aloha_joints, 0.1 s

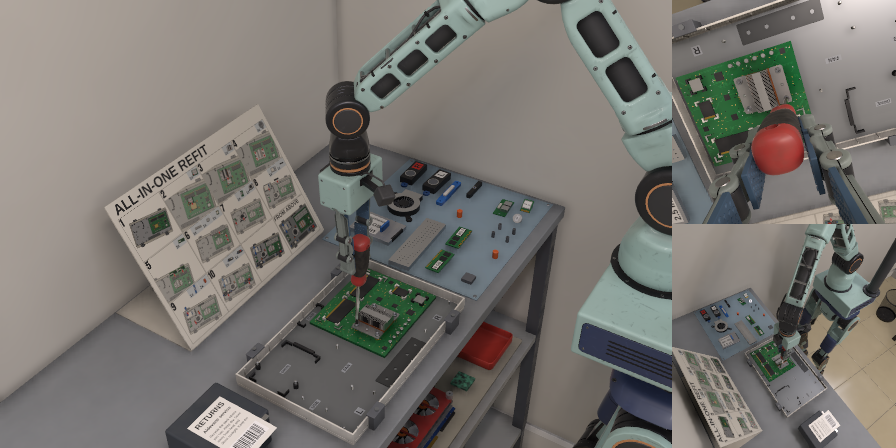R joints -1 33 24 104 -19 48 -144, 483 159 186, -1 -2 -100, 3 100 -2, 30. Torso joints 442. Base. Camera -136 1072 1077, 47 -65 -60, -83 -56 -3
[-0.018, 0.571, 0.425, 1.815, -0.325, 0.845, -2.505, 0.22, 0.442, 0.000, 0.000, 0.000]

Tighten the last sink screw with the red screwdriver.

[-0.096, 0.563, 0.318, 1.808, -0.238, 0.835, -2.095, 0.15, 0.442, 0.000, 0.000, 0.000]
